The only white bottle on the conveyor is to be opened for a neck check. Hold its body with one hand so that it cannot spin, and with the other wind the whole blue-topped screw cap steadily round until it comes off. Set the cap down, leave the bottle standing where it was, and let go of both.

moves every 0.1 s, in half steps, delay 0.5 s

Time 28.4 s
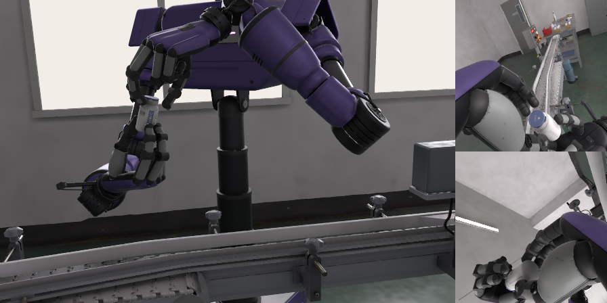C512 R440548568534406496572528436038t529549718i541614719m509613719r482575598l461574589e399598718 L448528566466594504576525560064t527463717i542371719m511374718r483429606l462431598e588549562

Ll501501502
Rt506547483
hold
hold
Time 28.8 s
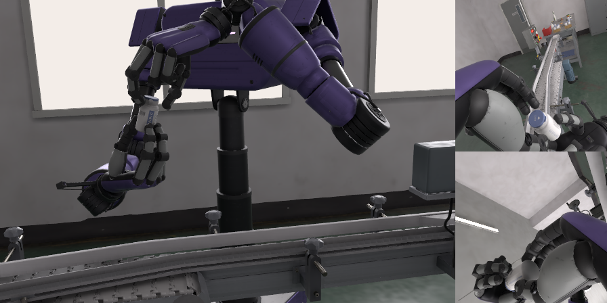C512 R440548568534406496572529436038t530549718i541614719m509613719r482575598l461574589e399598718 L448528566466594504576525560060t527461718i542375719m511375719r483429614l462431602e588549562

L499496506492520499500
L495494508484544499500
L495494506480560498500
L498494504480566500500e535470491
L500494502482564504500e529468491
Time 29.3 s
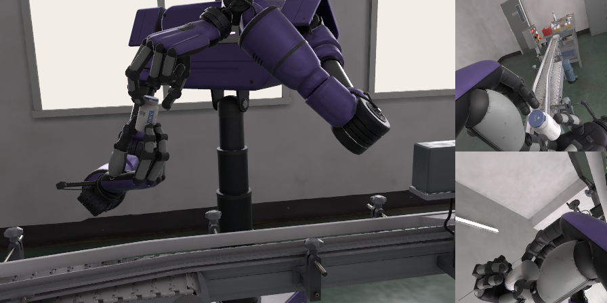C512 R440548568534406496572529436038t531549718i541614719m509612719r482575598l461574589e399598718 L448528566466594504576525560060t527461718i542375719m511375719r483430615l463432604e588549562

L500492502483558507500
L500496504488544505500
L500498504492528503500
L500498504498514504500
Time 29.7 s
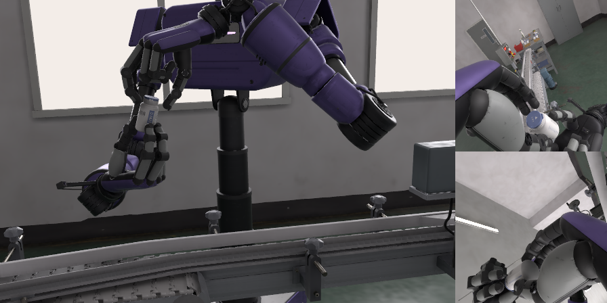C512 R440548568534406496572529436038t531549718i541614719m509612719r482575598l461574589e399598718 L447528567470595503593528526060t527461718i542375719m511375719r483430615l463432604e591546561

hold
Rt506547483i497477493
L502498502
Lt500497500i500503500m500503500
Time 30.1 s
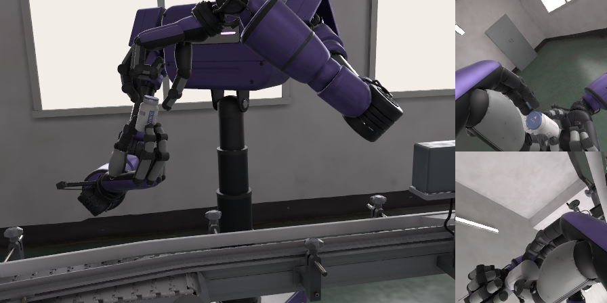C512 R440548568534406496572529436038t531549718i541614719m509612719r482575598l461574589e399598718 L447527567471596503594529483060t527461718i542375719m511375719r483430615l463432604e594540559

Lt500488500i500511500m500512500
L502498500i500511500m500512500
Lt499489500i500512500m500512500
Lt499489500i500511500m500510500
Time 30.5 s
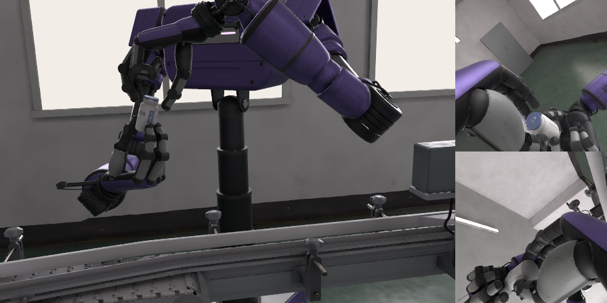C512 R440548568534406496572529436037t532549718i542614719m509612719r482575598l461574589e399598718 L447527567470595504593530480060t527461718i542375719m511375719r483430615l463432604e594541559

Li500505500m500501500
Lt501494498i499502499m500503498
L502498502500498500500t502478492i498510496m499511494r500499496l500499497
L502498502504486498500t504463486i497519494m499520492r500500495l501499495
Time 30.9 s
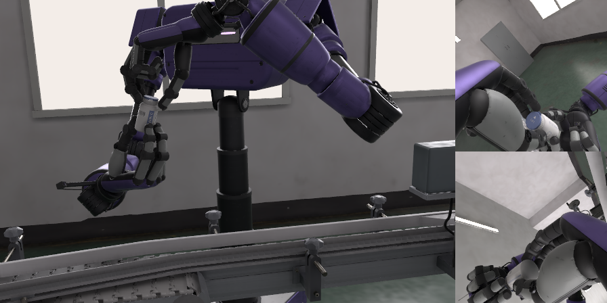C512 R440548568534406496572529436037t533549718i542614719m509611719r482575598l461574589e399598718 L447527567470595503593530480038t527450718i542386719m511387719r483430615l463432604e594541559

L502498504508474499500t505457484i496522493m499522491r500500495
L502496504510466499500t505457484i496522493m499523491r500500495l501499496
L504496504508466499500t507457484r500499495l501499496
Rt501546483i496475492m500481491 L504496502504478498500m498524490r500499495l501499496
